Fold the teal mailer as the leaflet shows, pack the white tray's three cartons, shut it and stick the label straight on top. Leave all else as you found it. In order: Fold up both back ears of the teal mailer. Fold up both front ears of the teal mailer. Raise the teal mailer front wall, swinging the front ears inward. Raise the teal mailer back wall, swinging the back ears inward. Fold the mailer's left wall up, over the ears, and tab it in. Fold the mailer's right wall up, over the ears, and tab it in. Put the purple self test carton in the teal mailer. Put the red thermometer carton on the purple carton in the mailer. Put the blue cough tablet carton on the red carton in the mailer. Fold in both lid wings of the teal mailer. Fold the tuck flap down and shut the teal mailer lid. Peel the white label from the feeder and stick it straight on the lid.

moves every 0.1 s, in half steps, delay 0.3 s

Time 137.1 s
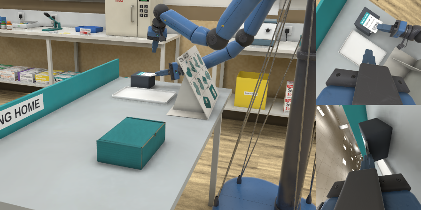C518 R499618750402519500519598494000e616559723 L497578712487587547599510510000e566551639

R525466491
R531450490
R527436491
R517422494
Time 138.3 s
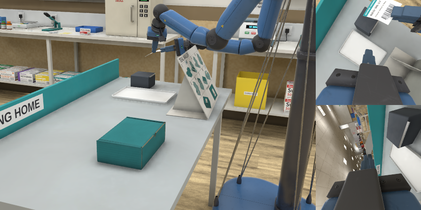C518 R506580748402520500520598494000e636565714 L497578712487587547599510510000e566551639

R506410497
R504432498
R502458500
R502480500
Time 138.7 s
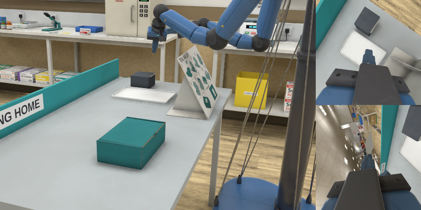C518 R507555747402520500520598494000e634565715 L497578712487587547599510510000e566551639

hold
hold
R500500500
hold
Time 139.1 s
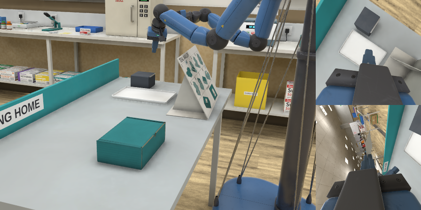C518 R507545747402520500520598494000e632564716 L497578712487587547599510510000e566551639

B500501500
B499502500
B499505500
B498509499
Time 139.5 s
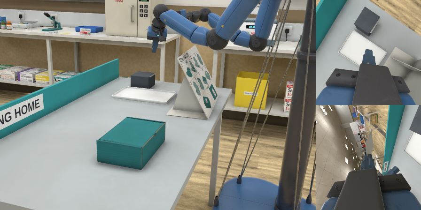C518 R507545747402520500520598494000e632564716 L497578712487587547599510510000e566551639

B497513499
B495517498
B494520498
B493523498
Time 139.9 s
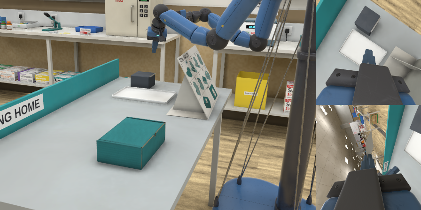C518 R507545745402520500520598494000e632564714 L497578710487587547599510510000e566551637

B493526498
B492530497
B491533496
B490536496
